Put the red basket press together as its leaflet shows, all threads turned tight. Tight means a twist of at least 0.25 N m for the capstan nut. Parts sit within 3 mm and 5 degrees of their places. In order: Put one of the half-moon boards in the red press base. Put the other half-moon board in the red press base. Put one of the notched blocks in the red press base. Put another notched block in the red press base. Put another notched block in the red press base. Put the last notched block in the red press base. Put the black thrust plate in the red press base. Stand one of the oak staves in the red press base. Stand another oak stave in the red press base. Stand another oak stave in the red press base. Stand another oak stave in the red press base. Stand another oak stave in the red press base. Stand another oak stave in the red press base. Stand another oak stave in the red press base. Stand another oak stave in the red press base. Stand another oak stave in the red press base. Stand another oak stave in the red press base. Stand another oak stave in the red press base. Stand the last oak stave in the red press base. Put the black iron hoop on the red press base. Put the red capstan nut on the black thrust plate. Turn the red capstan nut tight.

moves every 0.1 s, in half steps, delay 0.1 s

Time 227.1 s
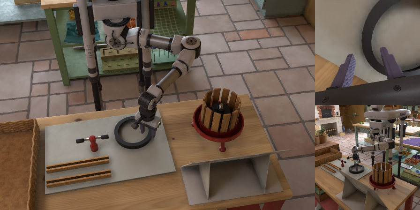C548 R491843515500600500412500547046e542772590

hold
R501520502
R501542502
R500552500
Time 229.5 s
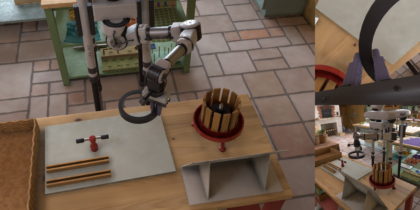C548 R507801516500600499410501544020e541753600

R625462512501496502500
R631480513501494502500
R633486512501494502500
R633490512501494502500
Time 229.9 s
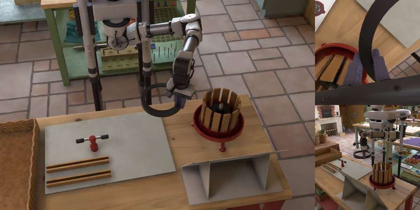C548 R534796518500600500409500542020e542753608

R634490514500494500500
R634490514500494500500
R634490514500494500500
R633492512501494502500
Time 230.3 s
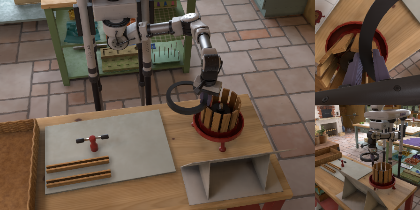C548 R562794521500600500408500539020e542753609

R633494512503494500500
R628500513
R618510513500496500500
R588524508
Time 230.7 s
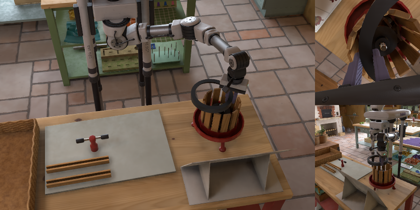C548 R588795524500600500407500536020e542754600

R554532505
R523522501502498499500
hold
hold
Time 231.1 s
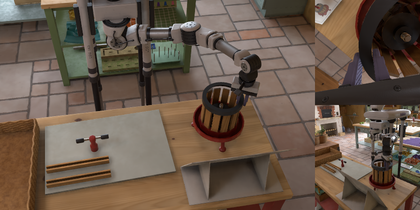C548 R595799524501600500406501535020e542756596

R498496501
R498498501501500504500
R500502503
R499506506499500506500
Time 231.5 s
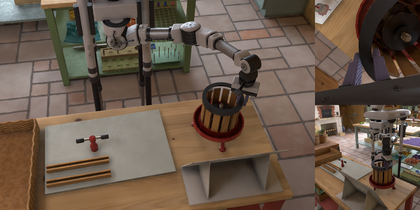C548 R595800524501600500406501535020e542756596

R500506507
R499506506
R498508501
R498508501
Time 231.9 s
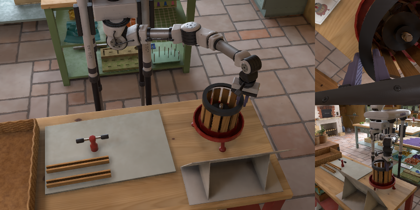C548 R596802525500600499406500535020e542758597

R498508501501500504500
R498508501
R498510501
R498508501
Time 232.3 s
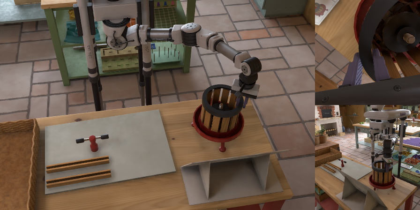C548 R596805525499600500406499535020e542759597

R498508501
R498508501
R498508501
R498504501
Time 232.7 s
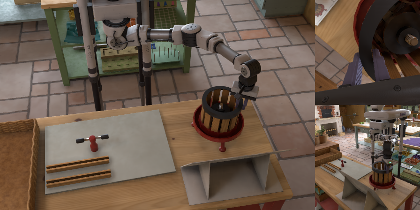C548 R596807525499600500406499535020e542760598

hold
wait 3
R497496502
hold
hold
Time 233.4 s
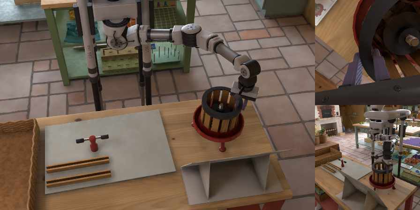C548 R596807525499600500406499535020e543760598

R498498501500500503516
R498500501500500500500
hold
hold
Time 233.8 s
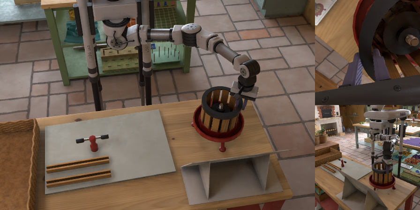C548 R595807526500600500406500535025e543760599

hold
hold
hold
R500486500
R500460500
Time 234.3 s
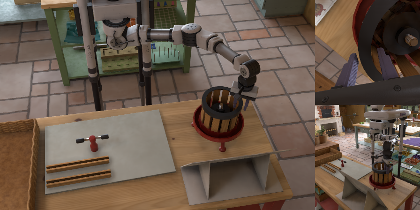C548 R595807526499600500406499535036e542760599

R489438498
R469428495500502500520
R437438492500508500500
R405460488500514500500
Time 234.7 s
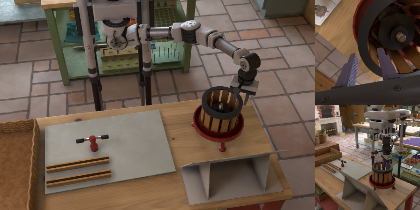C548 R591794525499600499407500536038e541753600

R383486486500518500500
R374506483500522500500
R370518481501524502500e500494527
R369526480501524502500e497488517
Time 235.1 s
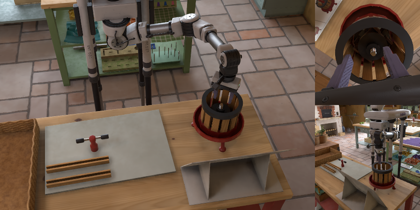C548 R567792522500600499413501549056e542752608

R370528481501524502500
R371528483501524502500
R370526481501524502500
R370526481501524502500
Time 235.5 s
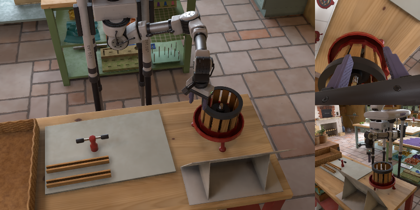C548 R540797518500600500422500563056e542751608

R370526481498524501500
R370526481498524501500
R370526481501526502500
R370526481501526502500
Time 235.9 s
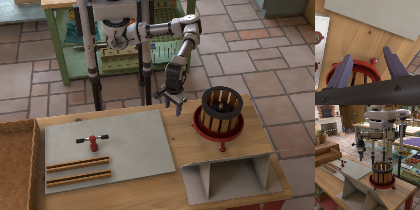C548 R512802514501600500435501576056e541751599

R373526482501524502500
R373526482500524500500
R373526482500524500500
R373524482498524501500
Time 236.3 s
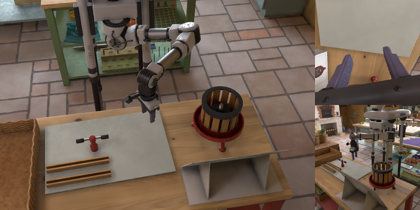C548 R485808510501600500449500586056e537752582

R373524482498524501500
R373524482500524500500
R371526480501524502500
R373528482501524502500
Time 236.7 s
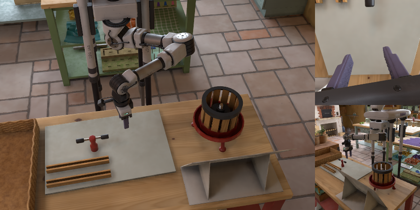C548 R458813507501600500465500594056e526752562

R378534483498520501500
R385540482498516501500
R411544486498510501500
R443546490
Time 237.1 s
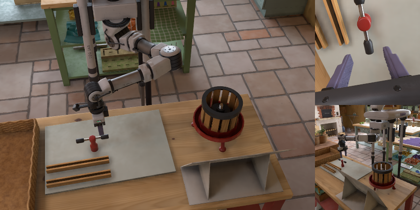C548 R433821503501600500478500598056e512756544

R472534496500502500500
hold
hold
R500500500
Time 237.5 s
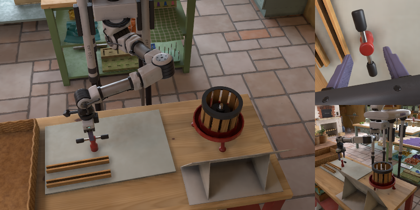C548 R428827502501600500480500598056e509758542

R500500500
hold
R502500499
hold
R502500499
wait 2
R500516500500500503500
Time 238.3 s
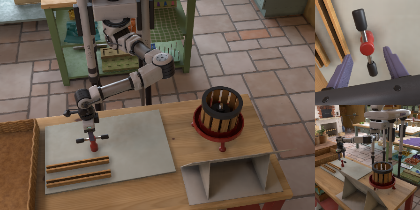C548 R428827502501600500480500598056e509758542

R502532499
R502544499
R500546497e502530496
R499544498
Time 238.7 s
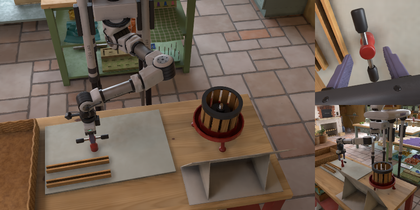C548 R428833502500600500480500598056e510763541

R500536500500500500460
R500520500500500500460
R500508500500500500460
hold
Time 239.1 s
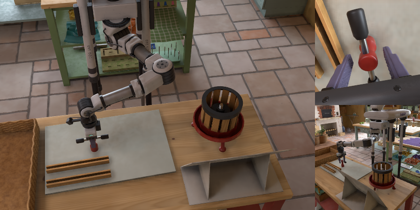C548 R428840502500600500480500598055e509766541

R500500500500500500460
R500498500500500500466
hold
hold
R500494500
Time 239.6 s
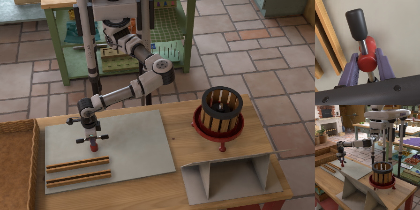C548 R428840502500600500480500598030e509766541

R500474500
R504446502500498500500
R525424507500490500500
R550414511500480500500
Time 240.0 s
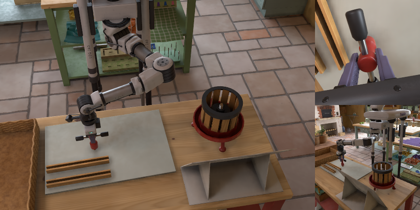C548 R430831502500600500477500597030e511761543

R573420516500464500500
R589434519500448500500
R594448520500438500500
R591456520500436500500
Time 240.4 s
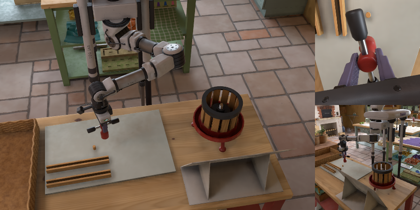C548 R447816506499600500446500584029e523752557

R590462518500436500500
R590464518500438500500
R591464520500438500500
R591464520500436500500
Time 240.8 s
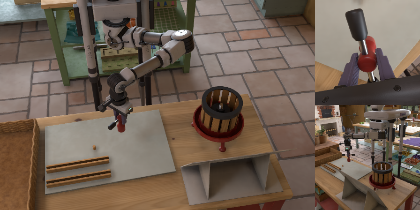C548 R466809510499600499414500551029e532747574

R591464520500436500500e524480577
R592462517502438499500e520480575
R590464518502438499500e515480571
R590464518500438500500e516498565
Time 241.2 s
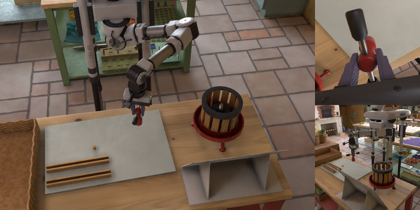C548 R486802513499600499400499507029e536742590

R591464520500438500500e516512560
R593464519500436500500e511504556
R590464518500436500500
R590462518500438500500
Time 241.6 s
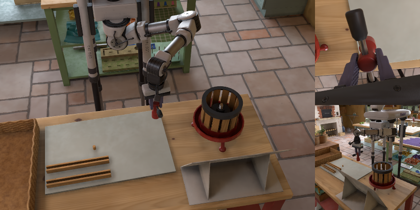C548 R505795517499600499408499461029e539743603

R591462520502438499500
R593462519502438499500
R592464517500438500500
R590462518499436498500e492484530
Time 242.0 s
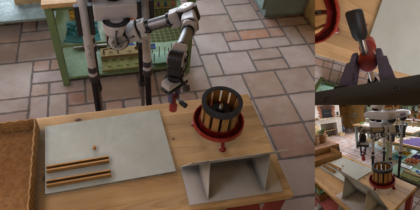C548 R525787521499600499435499424029e537738611

R591462520499436498500e503506520
R590462518500438500500e502506513
R591464520500438500500e497494510
R591466520502438499500e500498503
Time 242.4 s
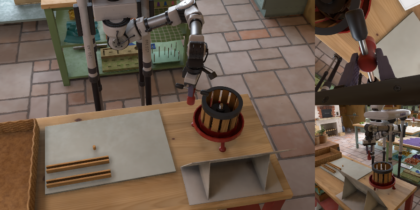C548 R544780525500600499476499403029e537738615

R593466519500438500500e505510496
R595474518500438500500e502506493
R597488518500440500500
R593504519500448500500
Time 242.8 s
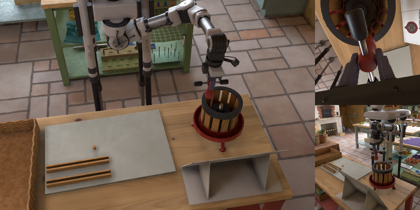C548 R564775529499600499521499402029e538739614

R576536516499462498500
R551562509500476497500
R525568504
R506558501500498500500
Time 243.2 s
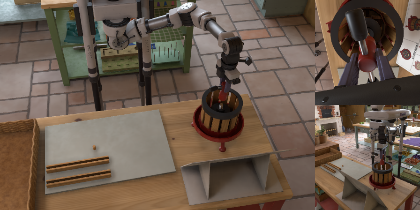C548 R576786532500600499540499409029e540744614

R498532501
hold
hold
R499496498
hold
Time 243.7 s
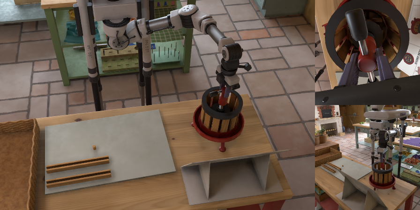C548 R576791532500600499540499408029e540746615

R500502500
R498506501503502500500
R498508501
R498508501
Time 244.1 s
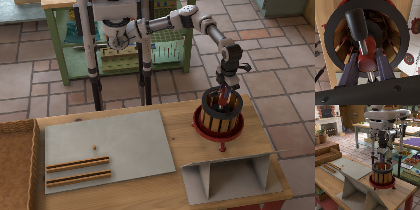C548 R576792532500600500539500408029e540746614

R500510500
R500508500
hold
R500498500
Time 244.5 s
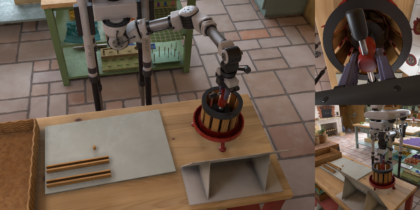C548 R576794532500600501539500408030e541747614

hold
hold
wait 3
R503498500500530500500
R503498500500564500500
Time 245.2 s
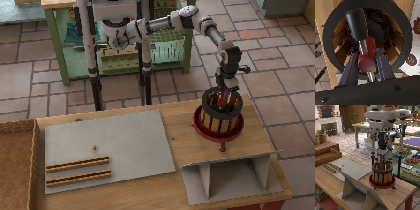C548 R576794532500600500532500405029e541747615

R503498500500592500500
R503498500502606499500
R503498500502614499500
R503498500502616499500
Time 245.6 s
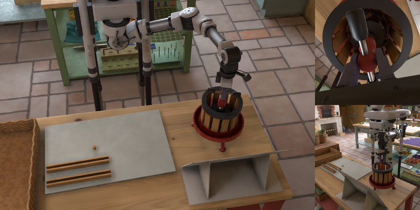C548 R576794532500600500461501408029e541750615

R503498500502618499500
R503498500502618499500
R503498500502618499500
R503498500502618499500
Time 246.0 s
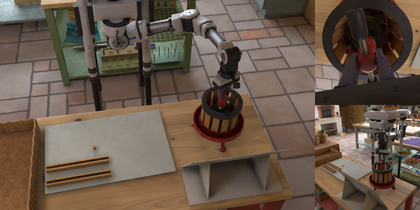C548 R576794532500600500405501469029e542752615

R503498500502616499500
R503498500500616497500
R503498500500618497500
R502498499500618497500e500498500
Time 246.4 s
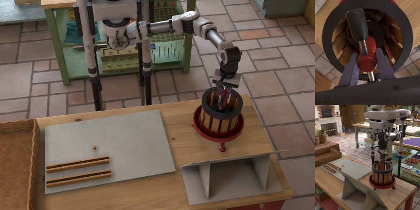C548 R576794532500600500414500551029e543755615

R502498499500616497500e497486502
R502498499500616497500
R502498499499616498500
R502498499500616500500
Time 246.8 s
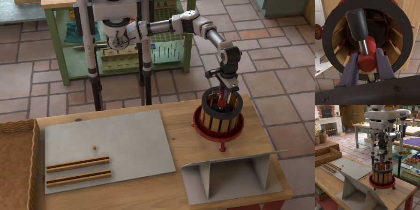C548 R576795532501600500481501598029e542754615

R502496499500616500500
R502496499500616500500
R502496499500616500500
R502496499500608500500
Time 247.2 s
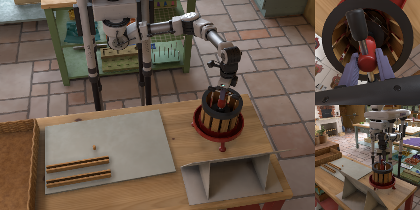C548 R576795532500600499561501579029e543756614

R502496499500570500500
hold
hold
hold
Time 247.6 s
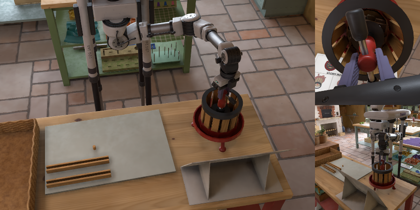C548 R576795531500600499583501556029e543757614

R500498500500500500500
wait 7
R500500500500500500517
hold
hold
hold
R500494500
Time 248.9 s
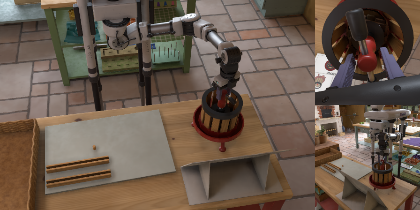C548 R576795531500600499583501556046e543757614

R501476502502500499500
R500456500502500499460e492464493
R498446497502500499460e490458490
R491450494502496499460
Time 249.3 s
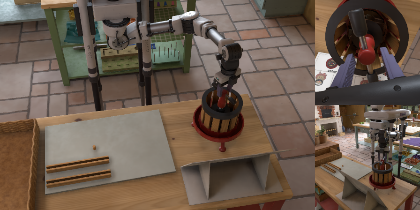C548 R576787531501600500583499556046e542751613

R474470482500480500500
R457490472500466500463
R444510471500460500500
R443524482500458500500
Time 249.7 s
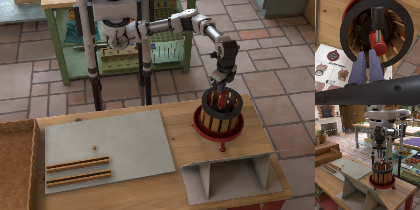C548 R568784527501600500570499572000e541748610

R453536510498456501500
R468540538498458501500
R489532560500458500500
R502520560500462500500
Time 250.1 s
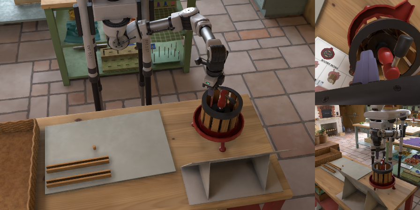C548 R561791533501600500544499590000e541751620

R504508539500476503500
hold
R500500500
hold
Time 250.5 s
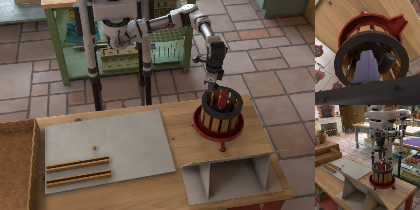C548 R562792538500600500534500594000e541751625

R505500506502496499500
R519500526500482500500
R539500543500466500500
R569500546500458500500
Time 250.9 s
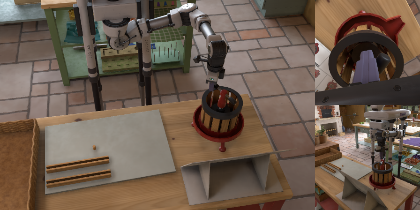C548 R566792542500600500522500597000e540751628

R591500533500458500500
R605500495500458500500
R604500456499458498500
R577502416500458497500
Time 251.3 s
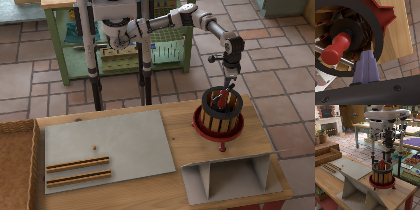C548 R586792542500600500491500600000e541751620

R538502393500458497500
R488500385500458497500
R444502397499456498500
R406502430499458498500
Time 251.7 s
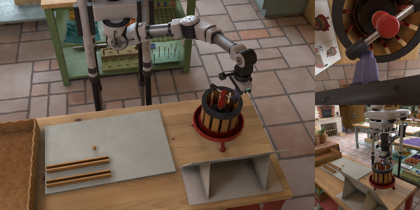C548 R586793521500600501461499592000e541751598

R388502475499458498500
R391502527499458498500
R408502570498458501500
R446502602500458503500
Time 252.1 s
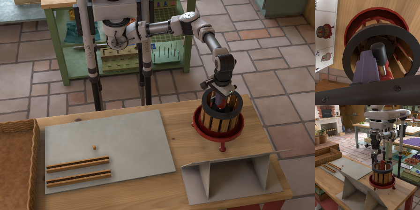C548 R564794524501600500435501576000e541748611

R489500614500458503500
R541500607501458502500
R579500581501458502500
R607502538501456502500
